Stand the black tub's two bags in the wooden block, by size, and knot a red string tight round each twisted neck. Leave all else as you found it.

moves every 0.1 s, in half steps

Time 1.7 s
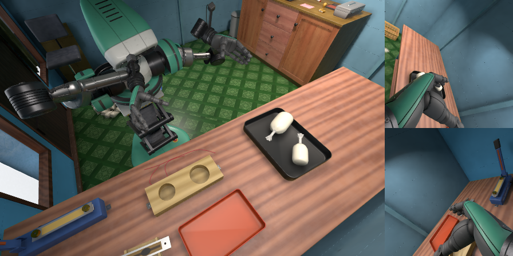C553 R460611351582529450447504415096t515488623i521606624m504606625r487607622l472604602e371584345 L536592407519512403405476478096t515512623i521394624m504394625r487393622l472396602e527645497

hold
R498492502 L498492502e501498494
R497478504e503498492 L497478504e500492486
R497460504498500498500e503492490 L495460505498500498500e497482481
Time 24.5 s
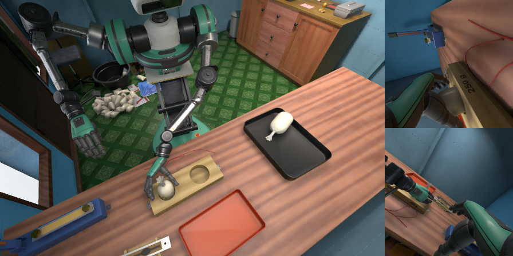C553 R398644341522594473548466419096t515488623i521606624m504606625r487607622l472604602e342563436 L459679306542552426588496547093t515509624i521401625m504401625r487401621l473400604e507628418

Ll499497498
Ll500501500
Ll500502501
Ll501504502
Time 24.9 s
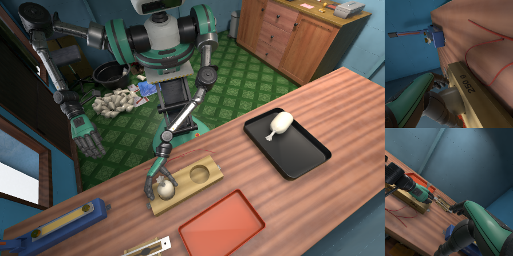C553 R398644341522594473548466419096t515488623i521606624m504606625r487607622l472604602e342563436 L459679306542552426588496547090t515506625i521401625m504401625r487400621l472398603e507628418

L497494506t500505499i500494499m500494501r500494500l500499500
L494486513t500506499m500493501r500493500
L486472526l500496498
L478454541l500498499e541490496
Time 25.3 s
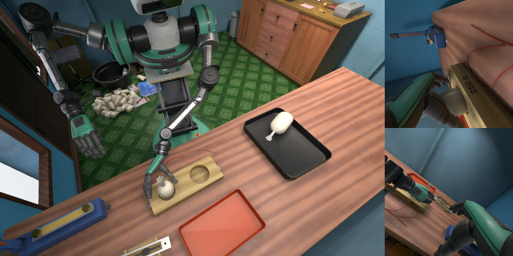C553 R398644341522594473548466419096t515488623i521606624m504606625r487607622l472604602e342563436 L457676308542552426588496547096t515511623i521395624m504394626r487394621l472397603e511628418

L470438554
L470426562502498500500
L487428563502494502500
L513442561502486502500
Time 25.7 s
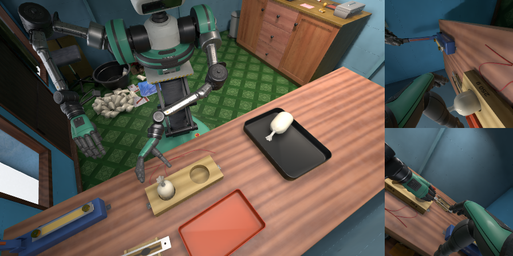C553 R398644341522594473548466419096t515488623i521606624m504606625r487607622l472604602e342563436 L452662321542553426588497548096t515512623i521395624m504394626r487393621l472396602e520625418

L547462553501476504500
L578482548501468508500
L600500545500462510500e563516528
L611508543500460510500e562516532
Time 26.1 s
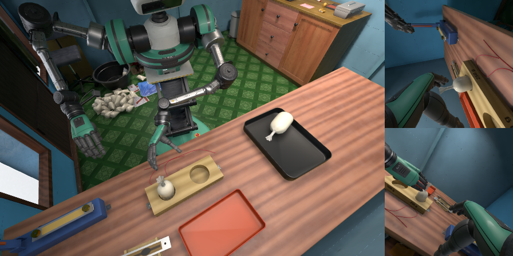C553 R398644341522594473548466419096t515488623i521606624m504606625r487607622l472604602e342563436 L467657332553556437576502565096t515512623i521395624m504394626r487393621l472396602e532628422

L613508541500458510500e560516533
L615510543502458510500e557516537
L617510544502456512500e555514539
L617508542500456512500
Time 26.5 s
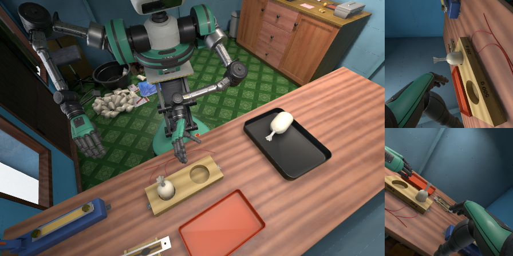C553 R398644341522594473548466419096t515488623i521606624m504606625r487607622l472604602e342563436 L491659341564562454553507584096t515512623i521395624m504394626r487393621l472396602e545631430

L617510542500458510500
L617510542502458510500
L617510542502458510500e546500543
L617508542502458510500e546496543
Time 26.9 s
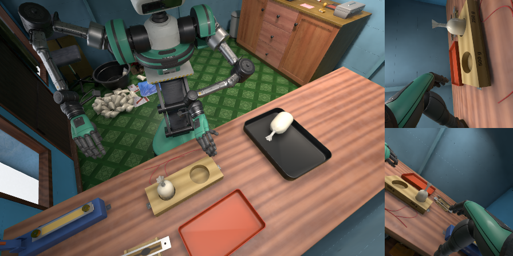C553 R398644341522594473548466419096t515488623i521606624m504606625r487607622l472604602e342563436 L516661351569568475525510596096t515512623i521395624m504394626r487393621l472396602e556633439

L617508542500458510500e544496545
L617508542500458510500e540496546
L617508542502458510500e537492548
L617508544502458510500e535488548
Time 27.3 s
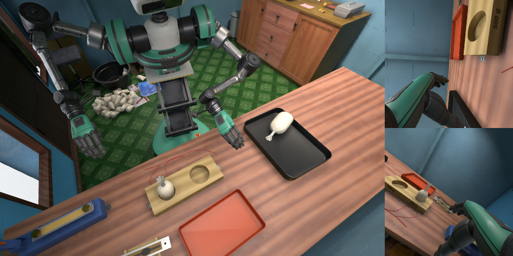C553 R398643341522594473548466419096t515488623i521606624m504606625r487607622l472604602e342563436 L541663360568574496495510599096t515512623i521395624m504394626r487393621l472396602e565631449

L617508544500458510500e533486547
L617508542500458510500e532486545
L615508542500460512500e528484543
L617508542500460512500
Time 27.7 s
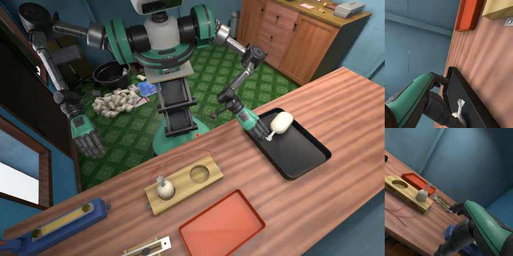C553 R398644341522594473548466419096t515488623i521606624m504606625r487607622l472604602e342563436 L565666370559579516465508593096t515512623i521395624m504394626r487393621l472396602e571628459

L619506544500460510500
L619508544502460510500
L611508541502462510500
L600506535501466508500
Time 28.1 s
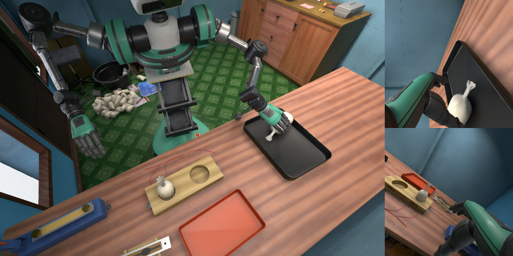C553 R398643341522594473548466419096t515488623i521606624m504606625r487607622l472604602e342563436 L589668380545583532439502579096t515512623i521395624m504394626r487393621l472396602e575625466

L579504528499472506500
L552504520499482504500
L528502512500490502500
hold
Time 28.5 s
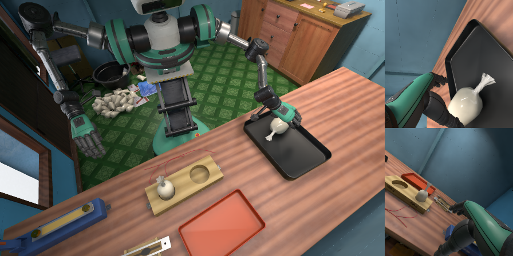C553 R398644341522594473548466419096t515488623i521606624m504606625r487607622l472604602e342563436 L601669384537585538428500569096t515512623i521395624m504394626r487393621l472396602e576624468

hold
hold
hold
L502506502e504494503
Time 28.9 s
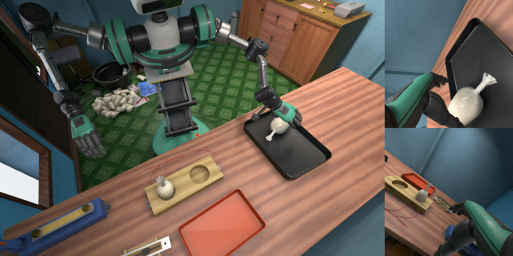C553 R398644341522594473548466419096t515488623i521606624m504606625r487607622l472604602e342563436 L602669385537585538428500569096t515512623i521395624m504394626r487393621l472396602e576624468

L505516507
L510528514
L512538516
L513546518
